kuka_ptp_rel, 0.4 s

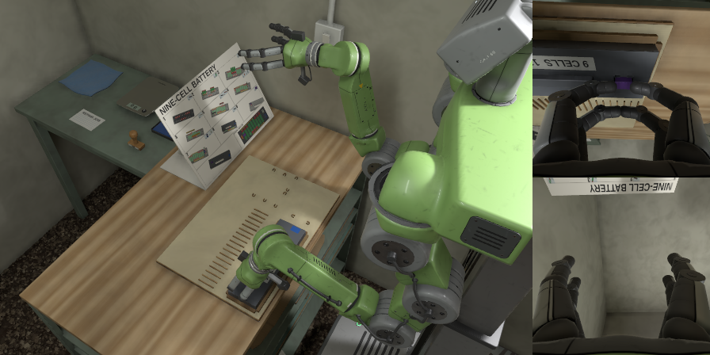R joints -4 -5 55 111 147 97 62, 613 -181 459, 98 0 -18, 0 100 0, 126, tips 18 -74 147, 18 74 147, -18 74 147, -18 -74 147. L joints 9 -33 35 118 142 122 41, 413 232 51, 36 0 -93, -1 100 0, 16, tips 18 18 131, 18 -14 131, -18 -6 127, -18 6 128. Torso joints 731. Base. Camera 51 703 1120, 35 -57 -75, -85 -52 0

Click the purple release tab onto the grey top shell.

R: PTP_REL {A1 0.03, A2 -0.04, A3 -0.03, A4 0.05, A5 0.05, A6 -0.03, A7 0.01}
L: PTP_REL {A1 -0.03, A2 -0.01, A3 -0.05, A4 0.02, A5 0.02, A6 -0.07, A7 0.06}
L: GRIP(15.2)
L: SET_thumb({thumb_x 0.0, thumb_y 8.4, thumb_z 4.5})
L: SET_index({index_x 0.0, index_y -13.5, index_z 7.2})
L: SET_middle({middle_x 0.0, middle_y -4.1, middle_z 3.0})
L: SET_ring({ring_x 0.0, ring_y 4.9, ring_z 3.0})
